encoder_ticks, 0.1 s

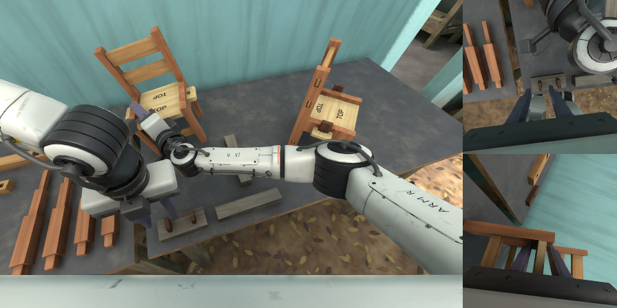R joints 61 -6 -96 70 -30 -39 -3, 573 267 136, 74 66 -13, -5 25 97, 39. L joints 122 36 -129 140 -87 59 114, 276 154 103, 0 0 -100, 33 -94 0, 46. Torso joints 385. Base. Head 0 54. Camera 144 0 524, 58 0 -81, 0 -100 0
2739,1978,957,2848,1711,1606,2011,39,3432,2459,582,3644,1061,2723,3343,46,385,0,0,2048,2048,2666

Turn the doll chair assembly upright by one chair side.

2741,1978,954,2849,1710,1602,2004,29,3401,2466,591,3643,1033,2734,3355,28,386,0,0,2048,2047,2666
